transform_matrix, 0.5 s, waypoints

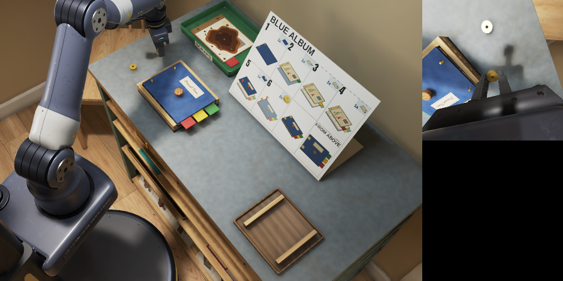R 619 67 76, 1 0 -100, 63 78 1, 24. Base. Camera -197 -645 1196, 45 29 -84, 52 -85 -1
matrix: -0.779 0.626 0.010 0.619 0.626 0.780 -0.001 0.067 -0.008 0.005 -1.000 0.076; gripper: 0.024
base: 0.000 0.000 0.000

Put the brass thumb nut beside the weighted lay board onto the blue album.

matrix: -0.936 0.353 0.009 0.588 0.353 0.936 0.003 0.013 -0.007 0.006 -1.000 0.084; gripper: 0.013
base: 0.001 -0.001 0.000
